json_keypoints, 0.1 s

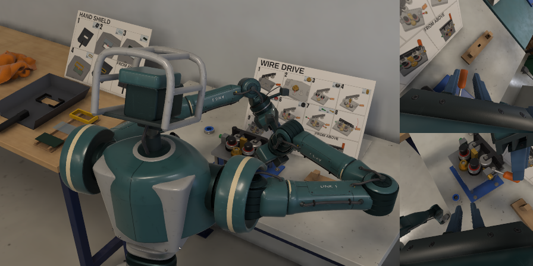R 407 -139 155, 31 48 -82, 84 -54 1, 20. L 570 -156 138, 0 -57 -82, -93 -30 20, 32. Base. Camera -995 -629 1268, 74 37 -56, 41 -91 -6
{"right": {"points": [370.3, -196.3, 253.8, 390.4, -128.3, 155.0, 424.4, -149.9, 155.2]}, "left": {"points": [570.0, -87.5, 235.9, 546.2, -163.9, 142.9, 594.6, -148.6, 132.3]}, "base": [0.0, 0.0, 0.000]}

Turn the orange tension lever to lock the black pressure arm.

{"right": {"points": [370.3, -196.6, 253.6, 390.4, -128.6, 154.7, 424.4, -150.2, 155.0]}, "left": {"points": [569.3, -88.4, 222.9, 545.8, -164.9, 129.9, 594.1, -149.4, 119.4]}, "base": [-0.2, 0.0, 0.000]}
